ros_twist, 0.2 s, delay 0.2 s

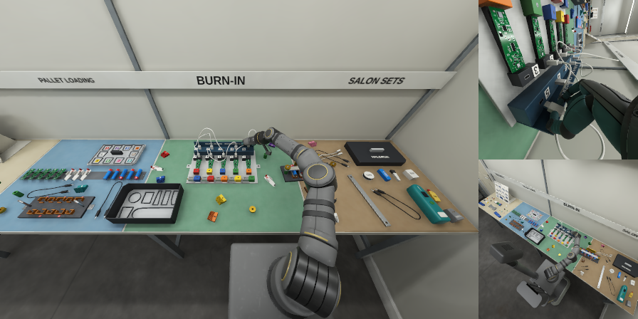R 704 107 69, 63 0 -77, 0 100 0, 5, tips 15 26 90, 15 49 92, 5 38 52. Base. Head 0 48. Camera 19 159 699, 67 0 -74, 0 -100 0

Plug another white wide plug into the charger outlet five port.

twist: {linear: {x: -0.013, y: 0.004, z: 0.001}, angular: {x: 0.02, y: -0.62, z: 0.02}}
gripper: {position: 0.000}
thumb: {thumb_x: 0.000, thumb_y: 0.000, thumb_z: 0.000}
index: {index_x: 0.000, index_y: 0.000, index_z: 0.000}
middle: {middle_x: 0.000, middle_y: 0.000, middle_z: 0.000}
cmd_vel: {linear: {x: 0.000, y: 0.000}, angular: {z: 0.00}}
head: {pan: 0.00, tilt: 0.00}
